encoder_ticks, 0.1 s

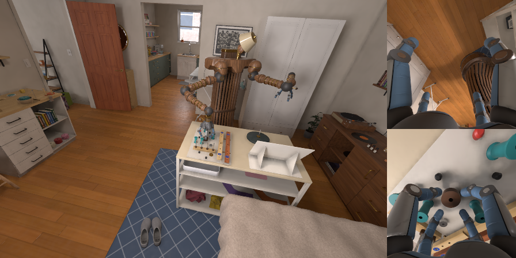R joints 91 76 -105 107 73 -82 -42, 487 -571 857, 0 0 -100, 47 88 0, 69, tips 0 -45 179, 44 0 179, 0 44 179, -44 0 179. L joints 7 87 84 125 -92 -96 30, 249 665 1080, 0 0 -100, 95 -31 0, 195, tips 0 110 179, 110 0 179, 0 -110 179, -110 0 179. Torso joints 348. Base. Camera 1699 -1247 1790, -78 34 -53, 37 93 6
3079,2913,855,3268,2875,1120,1571,69,0,-45,179,44,0,179,0,44,179,-44,0,179,2122,3039,3007,3476,1004,961,2389,195,0,110,179,110,0,179,0,-110,179,-110,0,179,348,0,0,2048

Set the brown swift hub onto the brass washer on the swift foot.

3080,2902,844,3260,2860,1129,1569,70,0,-45,179,44,0,179,0,45,179,-45,0,179,2122,3039,3007,3476,1004,961,2389,195,0,110,179,110,0,179,0,-110,179,-110,0,179,348,0,0,2048
